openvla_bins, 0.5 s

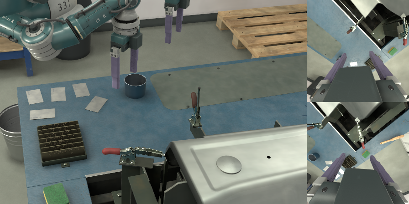R -76 -70 1199, -5 80 60, -47 51 -72, 80. L 64 -218 1425, -3 80 60, -42 53 -73, 74. Camera 1909, 5 -80 -60

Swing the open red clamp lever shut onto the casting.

128 128 128 128 128 128 255 156 183 184 127 105 89 22
